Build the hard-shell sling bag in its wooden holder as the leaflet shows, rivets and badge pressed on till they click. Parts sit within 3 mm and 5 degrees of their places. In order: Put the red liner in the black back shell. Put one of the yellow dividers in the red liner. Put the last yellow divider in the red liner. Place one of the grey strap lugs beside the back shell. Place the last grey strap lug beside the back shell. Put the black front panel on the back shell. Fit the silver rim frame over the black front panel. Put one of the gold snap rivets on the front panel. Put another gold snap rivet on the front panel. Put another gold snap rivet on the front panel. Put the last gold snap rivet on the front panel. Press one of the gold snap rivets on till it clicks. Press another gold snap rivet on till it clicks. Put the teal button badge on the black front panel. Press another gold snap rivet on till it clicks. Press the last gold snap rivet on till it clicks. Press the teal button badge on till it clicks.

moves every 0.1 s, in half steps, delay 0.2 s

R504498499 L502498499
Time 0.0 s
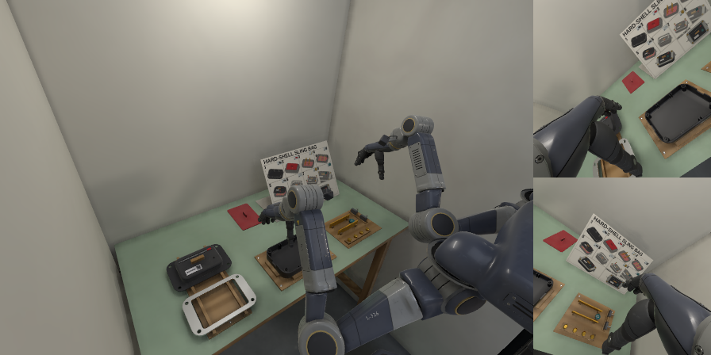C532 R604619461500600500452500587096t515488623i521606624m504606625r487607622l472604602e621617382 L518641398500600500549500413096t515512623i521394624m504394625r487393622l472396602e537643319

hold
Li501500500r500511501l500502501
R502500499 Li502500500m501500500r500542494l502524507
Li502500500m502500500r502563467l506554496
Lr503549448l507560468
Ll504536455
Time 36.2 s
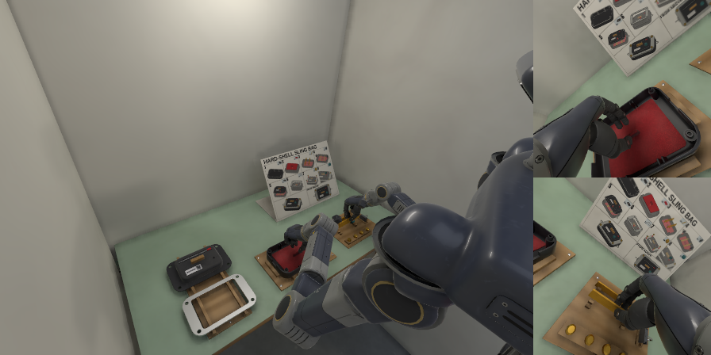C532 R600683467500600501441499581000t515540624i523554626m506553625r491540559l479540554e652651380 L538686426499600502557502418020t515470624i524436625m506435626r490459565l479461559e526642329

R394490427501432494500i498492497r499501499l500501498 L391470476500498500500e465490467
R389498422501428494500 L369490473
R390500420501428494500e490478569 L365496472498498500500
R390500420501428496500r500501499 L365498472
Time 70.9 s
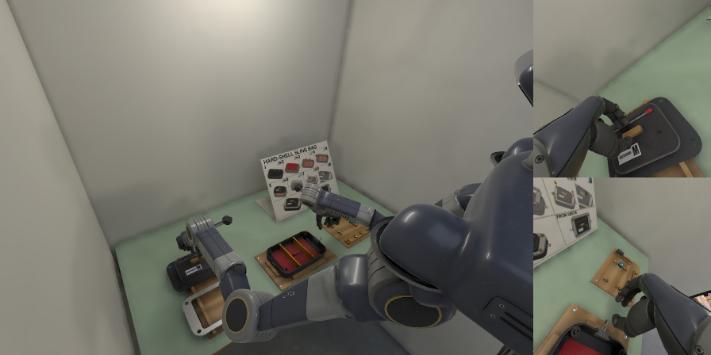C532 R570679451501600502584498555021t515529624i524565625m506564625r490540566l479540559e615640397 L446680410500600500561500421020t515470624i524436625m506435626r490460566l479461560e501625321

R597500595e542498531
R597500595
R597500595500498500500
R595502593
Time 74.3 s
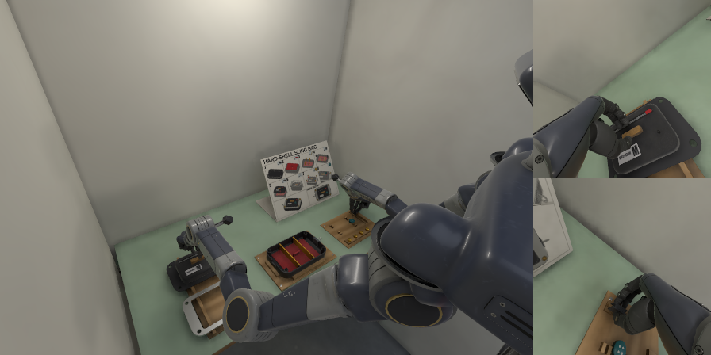C532 R616696495500600500583500556009t515534624i524558626m506558626r490540566l479540559e631638410 L446680410500600500561500421020t515470624i524436625m506435626r490460566l479461560e501625321

Rt500508498i498496498m500496498r500500498l500500499
Rt501515495i498493497m499494496r500500497l500500497
Rt502517494i499492497m499493496r500500497
R502492499i499490497m499491496r500500497l501500498
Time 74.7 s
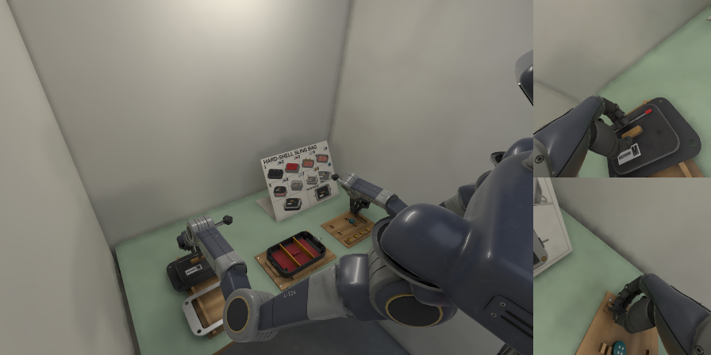C532 R616696495500600500583500556007t515535624i523556625m506557625r490540564l479540558e631638410 L446680410500600500561500421020t515470624i524436625m506435626r490460566l479461560e501625321

R502478499r500500497l501501498
R500456498r500500497l501501498
R501434496r500500497l500500498
R493426488500490500500r500501497l500500498
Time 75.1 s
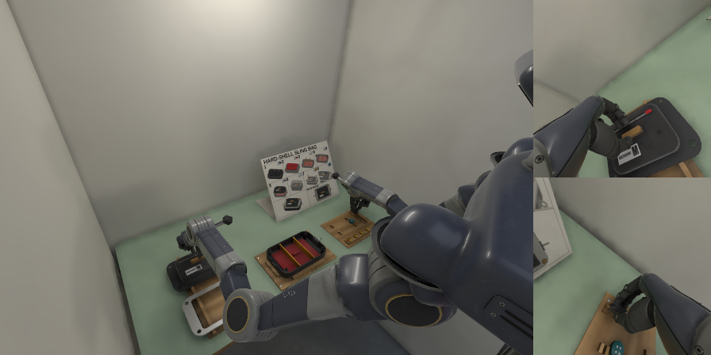C532 R616691495500600500583500556006t515535624i525556626m506556625r490540561l479540555e632638410 L446680410500600500561500421020t515470624i524436625m506435626r490460566l479461560e501625321

R477432474500476500500
R457452455500458498500t501517494r500501498l500501498
R441476439500440498500
R431492428500432500500e526532444 L502506500
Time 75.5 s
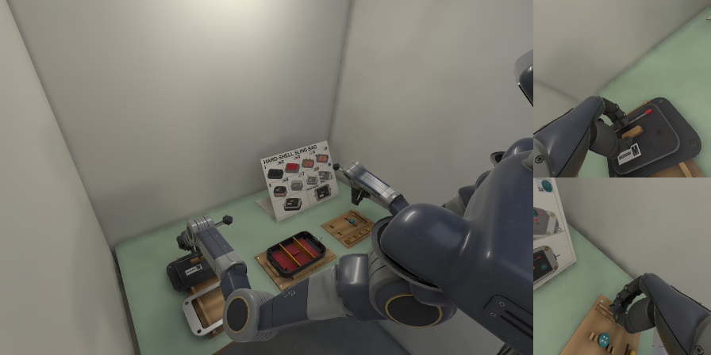C532 R612678492500600501575500566006t515535624i525555626m506556625r490541558l479540553e633639408 L446680410500600500561500421020t515470624i524436625m506435626r490460566l479461560e501625321

R427496427500430500500m500492496r499501499l500501499 L501518502
R427498427498428500500 L503528505
R427500427498428500500 L501532504
R427498427500428502500 L501526502
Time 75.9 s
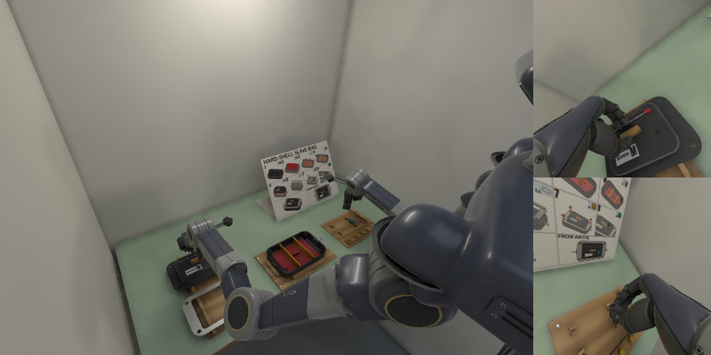C532 R596676476501600501532499595006t515535624i525555626m507556625r490542556l478542551e638646395 L446683410500600500561500421020t515470624i524436625m506435626r490460566l479461560e501625321

R427498427500428502500 L502516499
R426498429500428502500 L502506499
R426498431500430500500
R424498430500430502500
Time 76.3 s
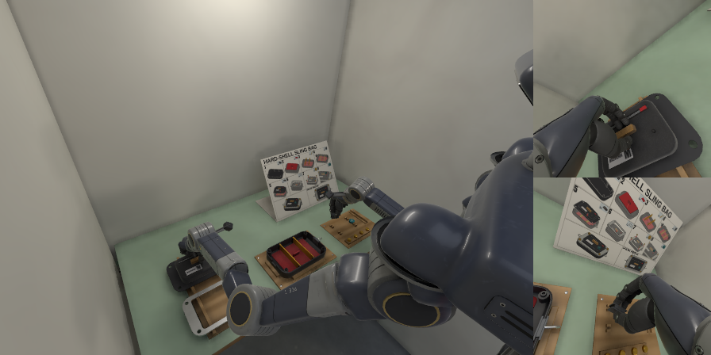C532 R579676461500600500478500598006t515535624i525555626m507556625r490542556l478542551e641650386 L446688411500600500561500421020t515470624i524436625m506435626r490460566l479461560e502625324

R424500430501428506500
R426500433502428509500 L502498499
R427500435502430509500
R425500437500430510500t503517494r500501499e494490535
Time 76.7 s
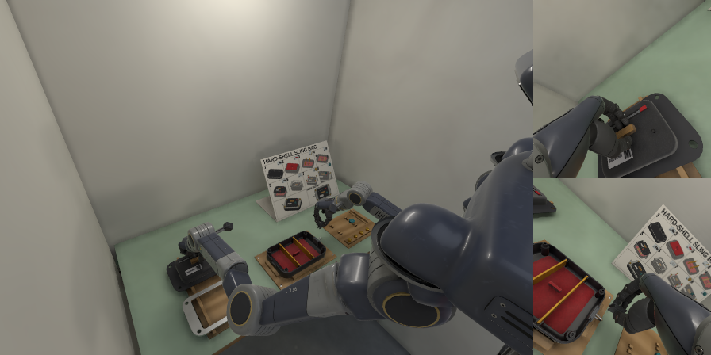C532 R562675446498600501431498572006t515535624i525555626m507556625r490542556l478542551e642650384 L446688411500600500561500421020t515470624i524436625m506435626r490460566l479461560e502625324

R422502438500430510500e489486547
R424502441502430511500
R422502438502428511500
R422500440500428510500
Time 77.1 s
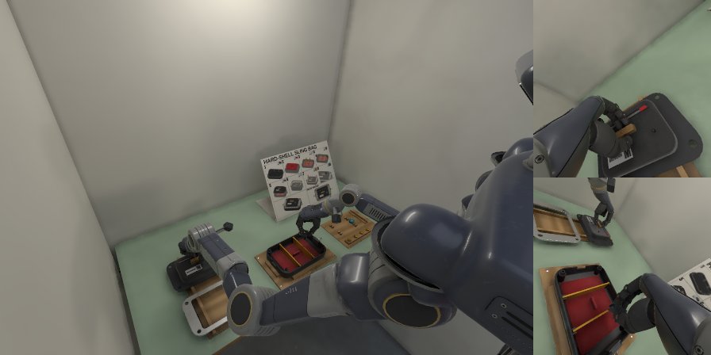C532 R544676432491600499404492526006t516535624i525555626m507556625r490543556l478542551e640649390 L446688411500600500561500421020t515470624i524436625m506435626r490460566l479461560e502625324

R422502440500430510500 L502498499
R425508443500434510500
R436518450500438510500
R455526465500456508500
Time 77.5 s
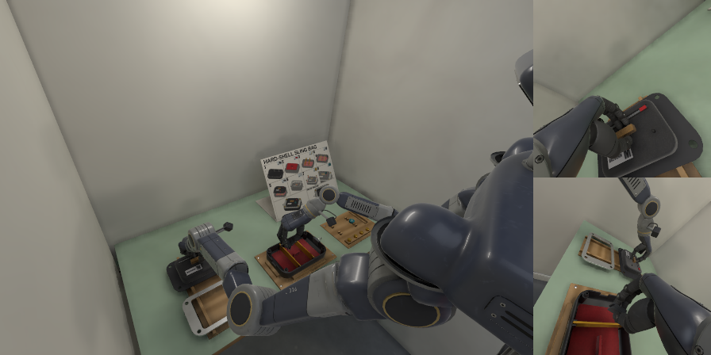C532 R526677418486599494405485473006t516535624i525555626m507556625r490543555l478542551e630642403 L446688411500600500561500421020t515470624i524436625m506435626r490460566l479461560e502625324

R477534482501480504500
R493532494
R502520499
R504510501
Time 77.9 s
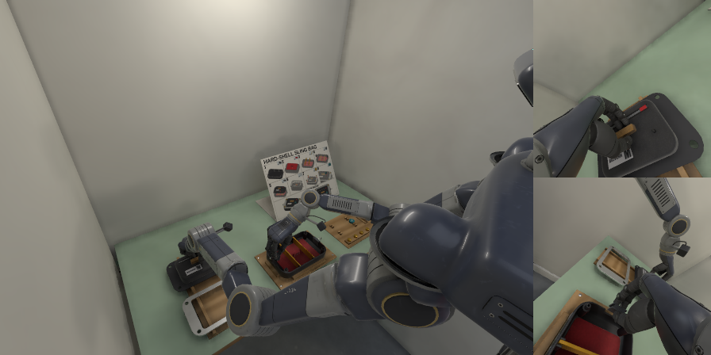C532 R517684412484598490416482449006t516535624i525555626m507556625r490543555l478542551e618635407 L446688411500600500561500421020t515470624i524436625m506435626r490460566l479461560e502626324

hold
hold
hold
hold
hold
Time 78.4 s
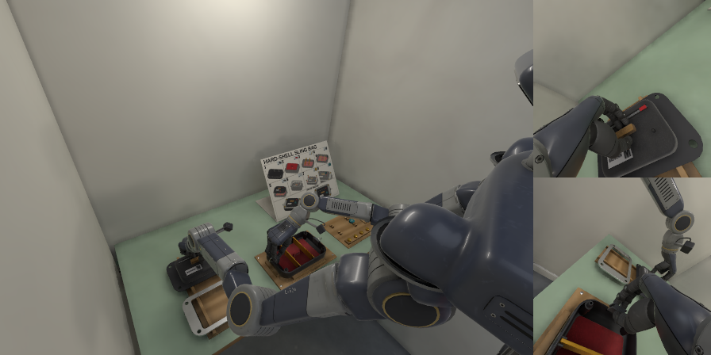C532 R517686412484598490416482449006t516535624i525555626m507556625r490543555l478542551e618636406 L446688411500600500561500421020t515470624i524436625m506435626r490460566l479461560e502626324

hold
R502504499498502501500
R501508496i497491496m499493497
R503508497
R502506499
hold
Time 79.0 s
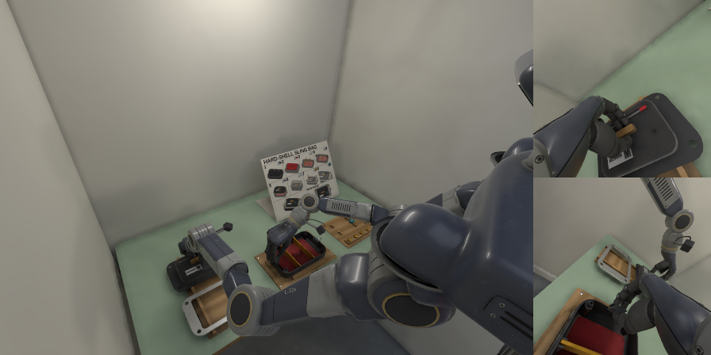C532 R517687412484598490415481450006t516535624i524555626m507556625r490543555l478542551e618636406 L446688411500600500561500421020t515470624i524436625m506435626r490460566l479461560e502626324

R502500499
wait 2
R502500499
R500498498
R499498496
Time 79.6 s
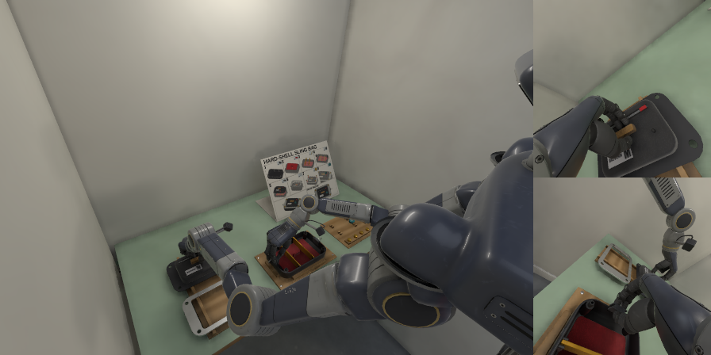C532 R517687412484598490416481450006t516535624i524556625m506556625r490543555l478542551e617636406 L446688411500600500561500421020t515470624i524436625m506435626r490460566l479461560e502626324

R499498496
R497498495
R497500495500498500500
R499500498500484500500
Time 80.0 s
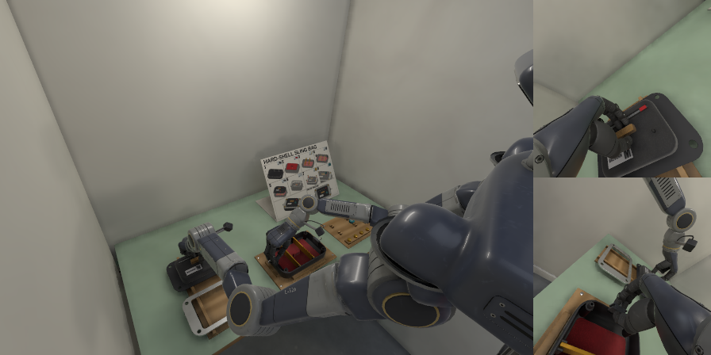C532 R516687411484598490415481450006t515535624i524556625m507556625r490543555l478542551e617636406 L446688411500600500561500421020t515470624i524436625m506435626r490460566l479461560e502626324

R498498500500474500500
R497496497502480499500
R499498498505492495500
R501500496513504489500
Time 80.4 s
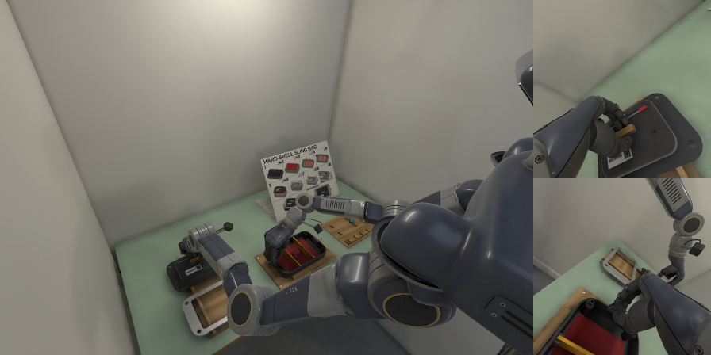C532 R516688411486598488422482440006t516535624i524556625m506556625r490543555l478542551e613632407 L446688411500600500561500421020t515470624i524436625m506435626r490460566l479461560e502626324

R501502494519514488500
R501500494514512493500
hold
hold
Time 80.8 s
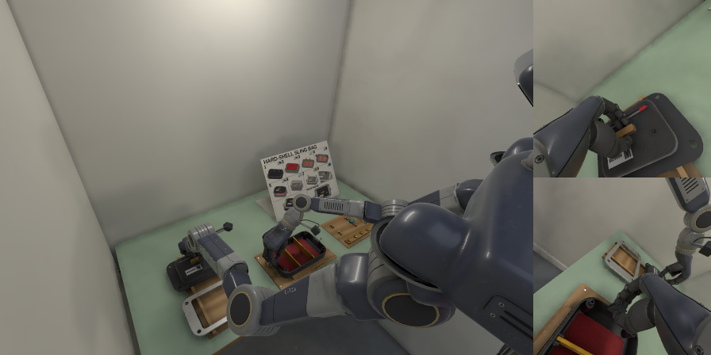C532 R516689411493600498418494442006t516535624i524556625m506556626r490543555l478542551e612632408 L446688411500600500561500421020t515470624i524436625m506435626r490460566l479461560e502626324

hold
R505502497512504503500
R505504495521508507500e527516498
R505504495515506506500
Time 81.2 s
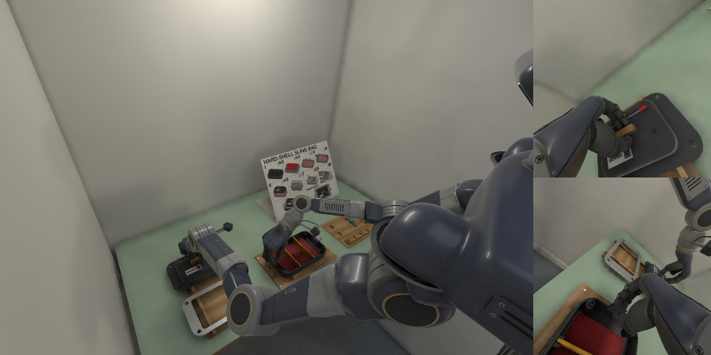C532 R515688411494600500418495443006t516535624i524556625m506556626r490543555l478542551e612632407 L446688411500600500561500421020t515470624i524436625m506435626r490460566l479461560e502626324

R505502497
R505504495502500500500
R507502496500500500500
R505504497493500496500
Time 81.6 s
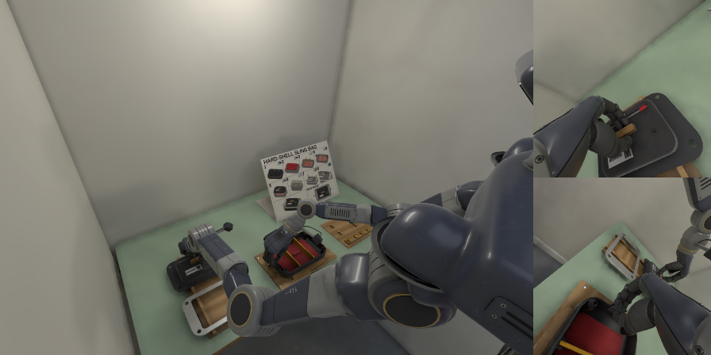C532 R516690410491599510416498446006t515535624i524556625m506556626r490543555l478542551e616635407 L446688411500600500561500421020t515470624i524436625m506435626r490460566l479461560e502625324

R504506499488500491500
R501508502486500489500
R499512504486500490500
R501510502489500493500
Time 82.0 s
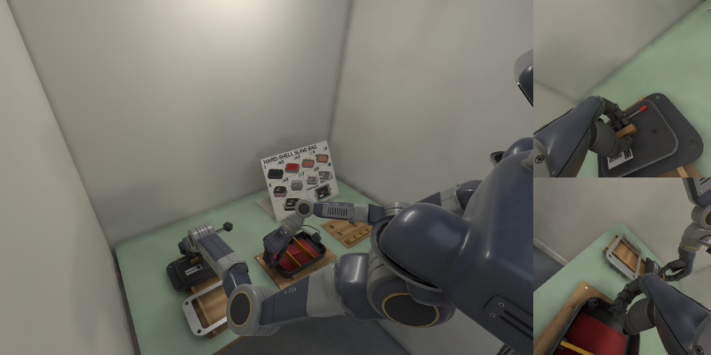C532 R516691410495600504416498446006t515535624i524556625m506556626r490543555l478542551e615634407 L446688411500600500561500421020t515470624i524436625m506435626r490460566l479461560e502625324

R502504500
hold
hold
Rt501512496i499493498m499494497 Lt500496500i500504500m500505500
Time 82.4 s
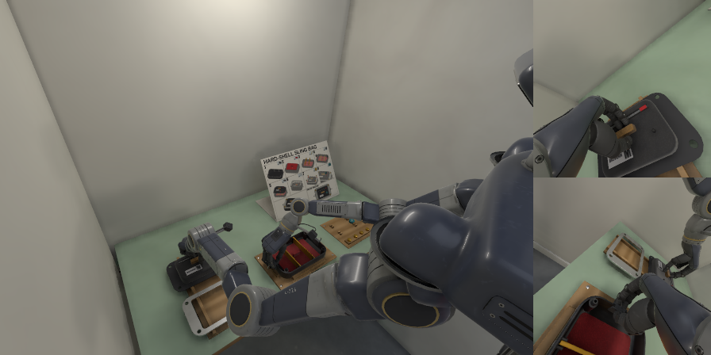C532 R516693411499600498416498446006t515535624i524556625m506556626r490543555l478542551e610631408 L446688411500600500561500421020t515470624i524436625m506435626r490460566l479461560e502626324

Rt500504499i500498499m500498499 Lt500495500i500505500
Rt500499500i500501500m500501500 Lt500495500i500505500m500506500
Rt500498500i500502500m500502500 Lt500495500i500505500m500501500
Rt500497500i500503500m500503500 Lt500497499i499502500m500502499
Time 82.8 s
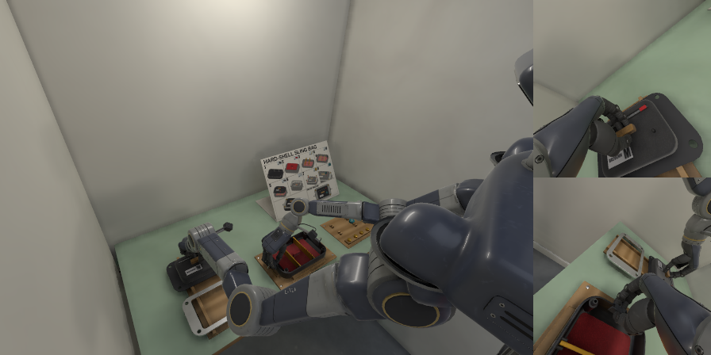C532 R516693411499600498416498446008t515534624i524556626m506557626r490543555l478542551e610631408 L446688411500600500561500421013t515467625i524440625m506439626r490460566l479461560e502626324

Rt500496500i500504500m500504500 Lt500490496i499504498m500505497r500500498l500500498
Rt500496500i500506500m500506500r500499504l501498503 Lt501484494i498507497m500508496r500500497l501500497
Rt500498500l500499503 Lt502483494i499508497m500509496r500500497
Rr500498506l501498505 Lr500500497l501499497
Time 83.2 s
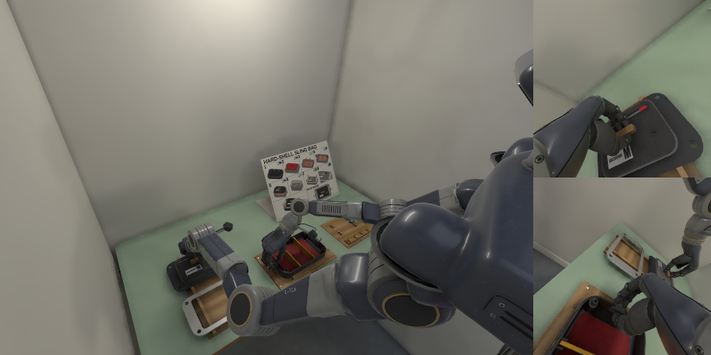C532 R516693411499600498416498446016t515530624i524560626m506561626r490543556l478542551e610631408 L446688411500600500561500421010t515466624i524441625m506440625r490460565l478461559e502625324

Rr500499503l500499503 Lr500500497
Rr500500502 Lr500500497l500500498
R502486500r500500502l500500502 Lr500500497l500500498
R502472500 L504494499
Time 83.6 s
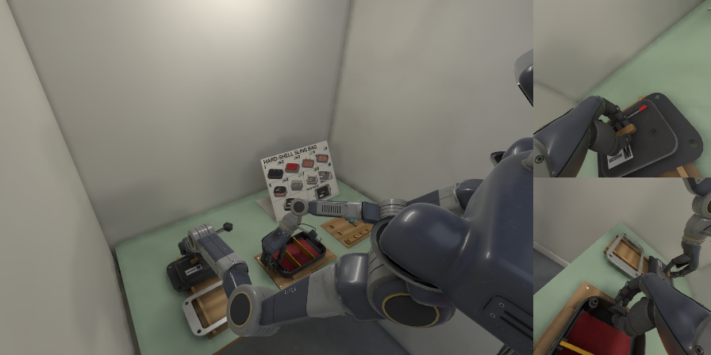C532 R516693411499600498416498446021t515529624i524564626m506565626r490541562l478540556e610631408 L446688411500600500561500421009t515465624i524441625m507441625r490460560l479460555e502626324

R504462499r500500502 L504484499m499508497r500499498l500499498
R506456499r500500502l500500502 L502468499
R511434505r500500502 L502444499
R520416511500504500500 L510426500r499499499l500499498e484484490
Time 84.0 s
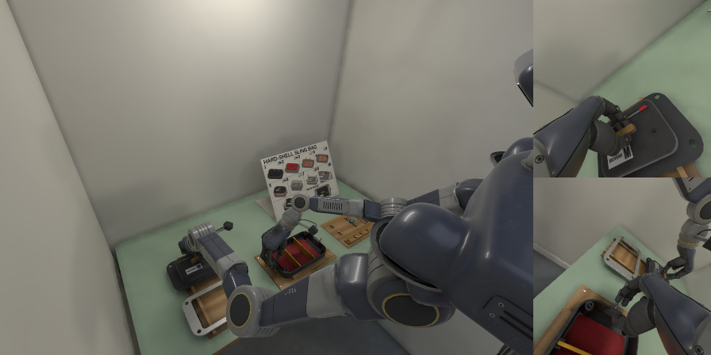C532 R516685411499600498416498446021t515529624i524564626m506565626r490541564l478540558e611630409 L446685411500600500561500421009t516465624i524441625m507441625r490459558l479459552e502625323

R553436535500528500500 L540430505e489492485
R587466558500552500500l501499500 L571446511
R607484569500564500500 L597470517r500499499
R612492572499564498500 L606488519
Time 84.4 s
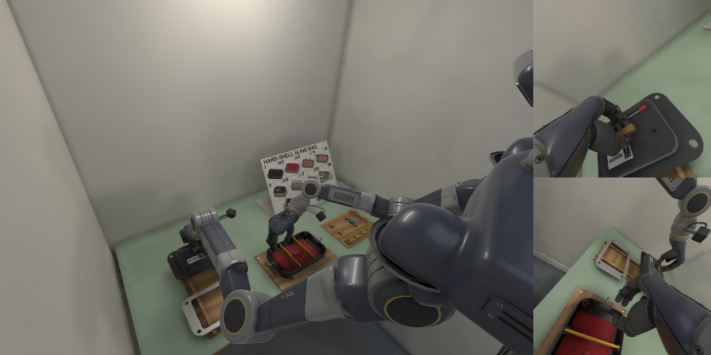C532 R523673416498600499409498459021t515529624i524564626m506565626r490541566l478540559e618632412 L451673412500600500561500421009t516465624i524441625m507441625r490458557l478458551e500624320

R610496574499564498500e577538455 L611498518
R608496575500564498500 L609500518
R608496573500564498500 L608500520e522518511
R610496574501564496500 L610500520e521516515
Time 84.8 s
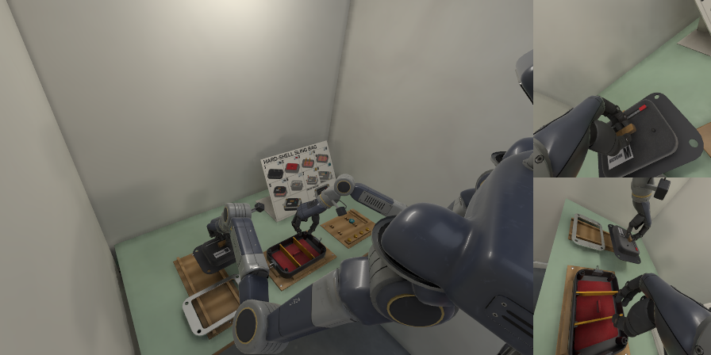C532 R547671432498600499400498506021t515529624i524564626m506565626r490541566l479539559e639643403 L474670416500600500561501421009t516465624i524441625m507441625r490458556l478458551e505630318

R611496576501562496500 L609498518e522516520
R610498574499562498500 L609500518e523514524
R607498571499562498500 L609500518e522510530
R597496566500556498500 L609498518e523506534
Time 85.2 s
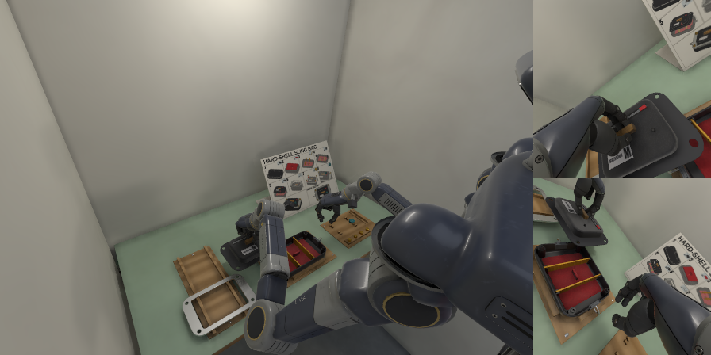C532 R571670448499600500414499552021t515529624i524564626m506565626r490541566l479539559e647649390 L498670420500600500561501421009t516465624i524441625m507441625r490458556l478458551e511635320

R574498551500542498500 L609498518e524504539
R550498532500528498500 L608500520e523502542
R529500517500516498500 L601504518e522500544
R515500508500508498500 L589510513e524500539
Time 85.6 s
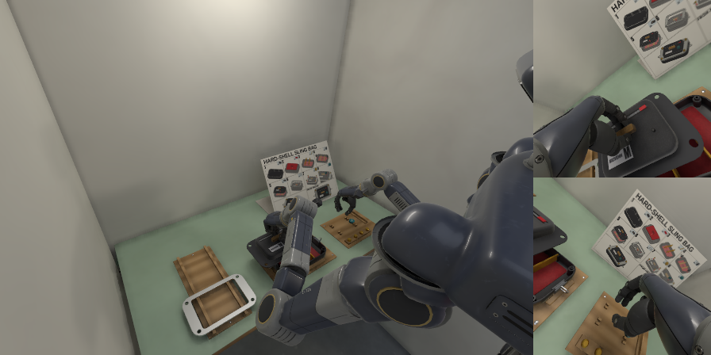C532 R590669461499600500439500579021t515529624i524564626m506565626r490541566l479539559e649650385 L522671424500600500561500421009t516465624i524441625m507441625r490458556l478458551e516637327

R506500501500504498500 L558522508
L526530502
L507524498
L500514498
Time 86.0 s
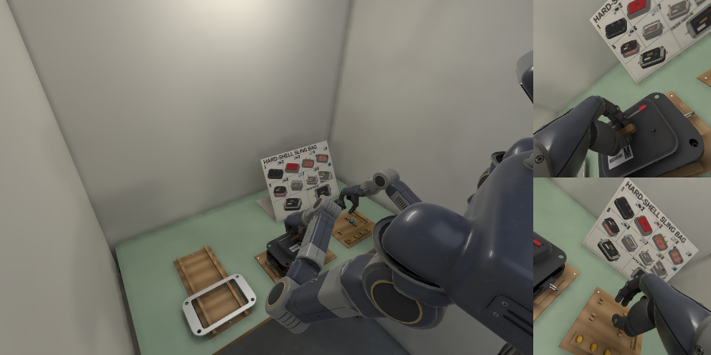C532 R593669463500600500444500583021t515529624i524564626m506565626r490541566l479539559e649650385 L538675427500600500561500421009t516465624i524441625m507441625r490458556l478458551e522638334

L499504498
R500498498
L500498498
hold
hold
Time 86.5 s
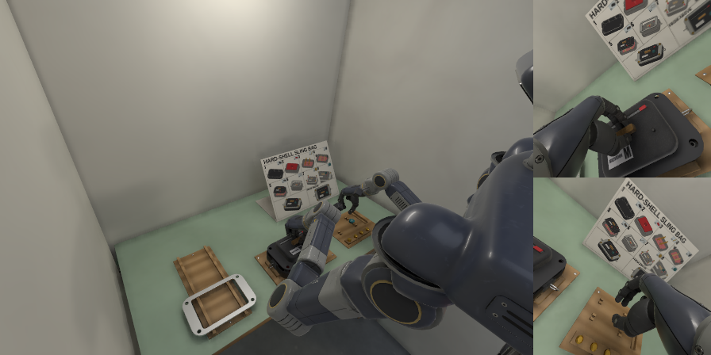C532 R592669463500600500444500583021t515529624i524564626m506565626r490541566l479539559e649650385 L538677427500600500561500421009t516465624i524441625m507441625r490458556l478458551e523638334

hold
R499498498 L499498498
L497498495
hold
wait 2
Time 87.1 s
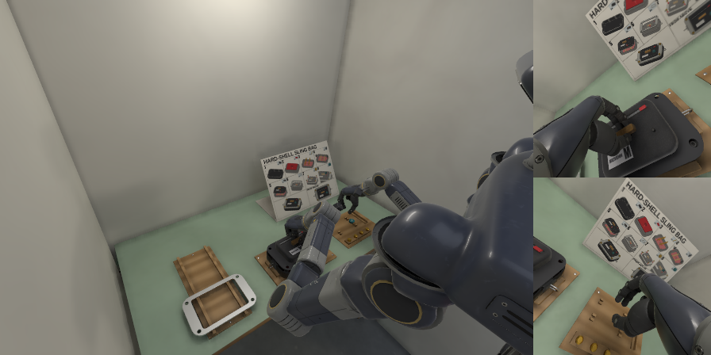C532 R592669463500600500444500583021t515529624i524564626m506565626r490541566l479539559e649650385 L538677427500600500561500421009t516465624i524441625m507441625r490458556l478458551e523638333

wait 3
L500500500500502502500
L501502502501502504500
L501504502501502504500
L500506498
L500506498
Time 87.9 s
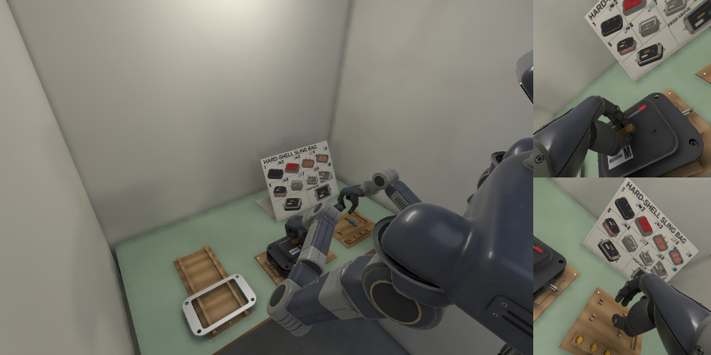C532 R592669463500600500444500583021t515529624i524564626m506565626r490541566l479539559e649650385 L538678427498600500560502420009t516465624i524441625m507441625r490458556l478458551e523638334

R499498496 L500508498
L500508498
L501508496
L500508498
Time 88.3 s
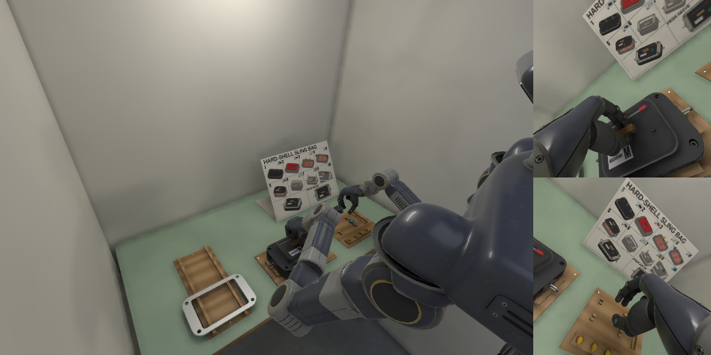C532 R592669463500600500444500583021t515529624i524564626m506565626r490541566l479539559e649650385 L538680427497600500560502420009t516465624i524441625m507441625r490458556l478458551e523638334

L500508498
L500506498
hold
hold
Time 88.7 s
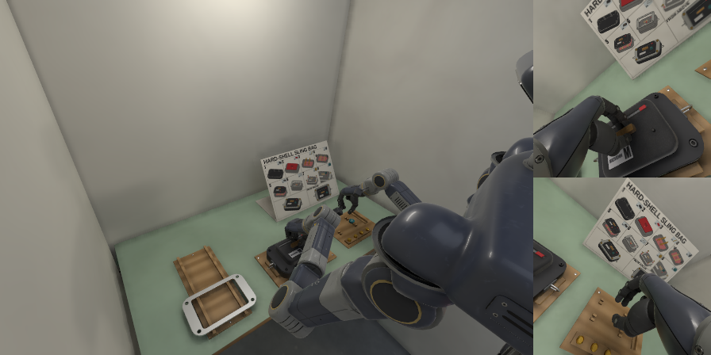C532 R592669462500600500444500583021t515529624i524564626m506565626r490541566l479539559e649650385 L538682427498600500560502420009t516465624i524441625m507441625r490458556l478458551e524639333

L500498498
hold
hold
hold
Rt500493500i500507500m500506500 Lt502490497i499505498m499505498
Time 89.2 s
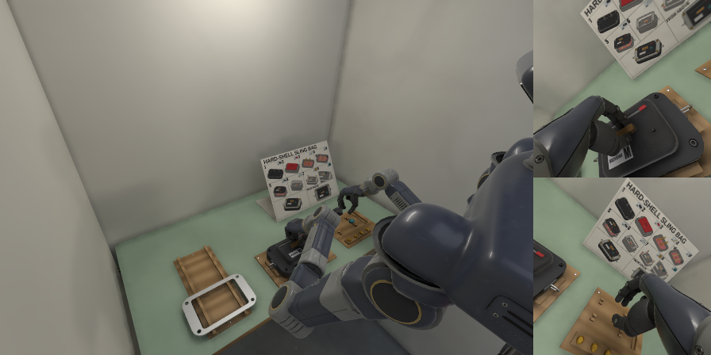C532 R592669463500600500444500583021t515529624i524564626m506565626r490541566l479539559e649650385 L538682427498600500560502420009t516465624i524441625m507441625r490458556l478458551e524639333

Rt500487500i500513500m500513500 Lt500498500i500501500m500501500
Lt500501500i500499500m500499500
L500500498t500502500i500497500m500498500
Lt500503500i500496500m500496500
Lt500506500i500494500m500494500r500501501l500501501
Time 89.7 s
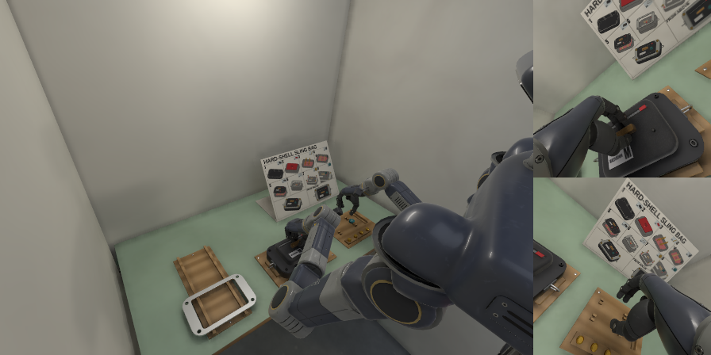C532 R592669462500600500444500583042t515518624i524575626m506576626r490541566l479539559e649650385 L538682427498600500560502420012t515467625i524440626m507440626r490458556l478458551e524639333

Lt500517500i500487500m500486500r500503503l501503503
Lt500521500i500487500m500487500r500501506l500501504
Lt500519499r500501505l500501503
Lt500513499l500500505
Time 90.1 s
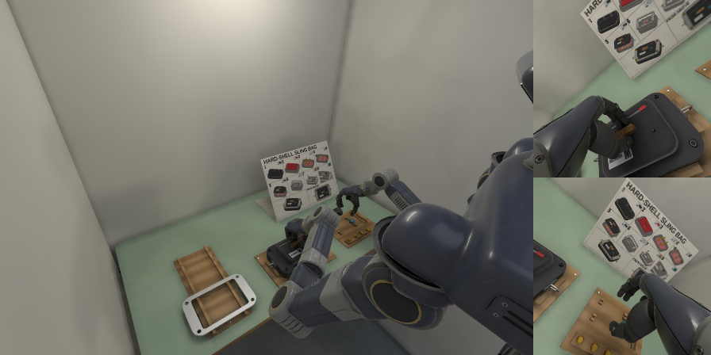C532 R592669462500600500444500583046t515516624i524577626m506578626r490541566l479539559e649650385 L538682427498600500560502420026t515473624i524432625m506432626r490459557l478460552e524639333

Lt500504499r500500502
Lt500495501r500500502l501500504
Lt500492501m500499499r500500502
Lr500500502
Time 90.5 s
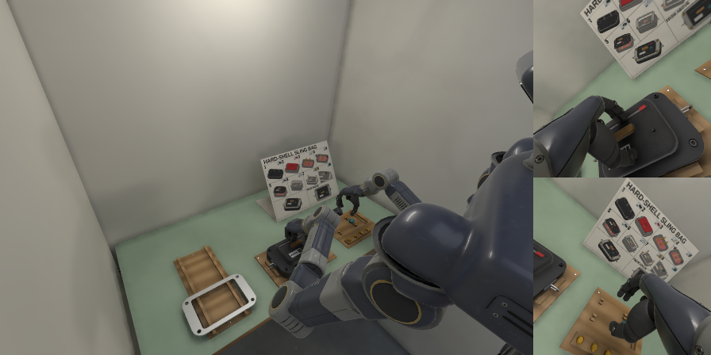C532 R592669462500600500444500583047t515516624i524577626m506578626r490541566l479539559e649650385 L538682427498600500560502420054t515492623i524423625m507423626r490460563l478461558e524639333

L499494498t500494500r500500502
L500484498
L500472498t500498500
L500464498t499500500
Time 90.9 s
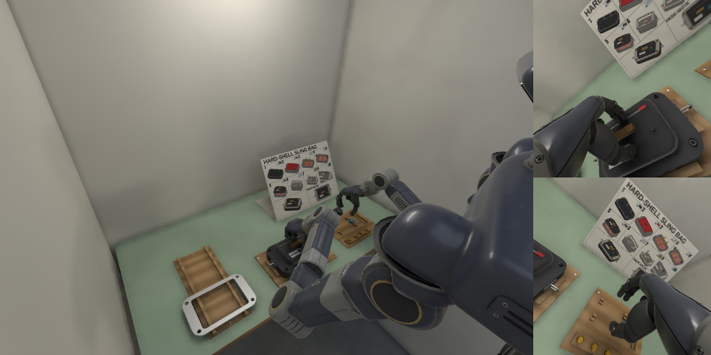C532 R592669462500600500444500583047t515516624i524577626m506578626r490541566l479539559e649650385 L538681427498600500559502420047t515485624i524423625m507422625r490460565l479461560e524639333

R492498492 L490462489t500501500
R471500475500502502500 L462466468502500499500
R445500454497504503500 L431476446503498495500e485514435
R419500435497504505500 L408488427504498493500e493520410
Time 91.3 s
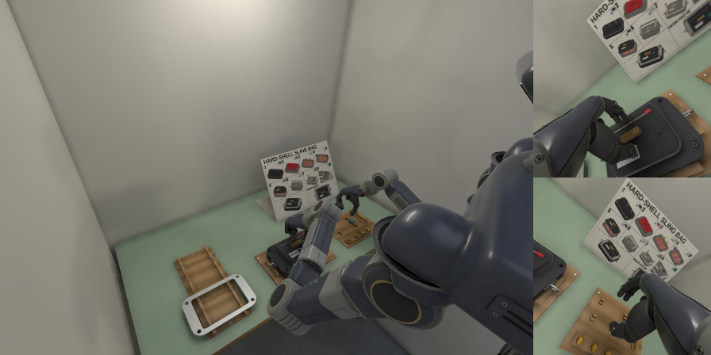C532 R591669462500600500444500583047t515516624i524577626m506578626r490541566l479539559e649650385 L537675427498600500559502420046t515483624i524423625m507422625r490460566l479461560e522638334

R401502423496504507500 L394496417504498493500e507522401
R396502420496504507500 L391500414503498495500e518520408
R398502420495506505500 L390500416501496494500e521514419
R398504420494506507500 L390498416501496494500e518506432
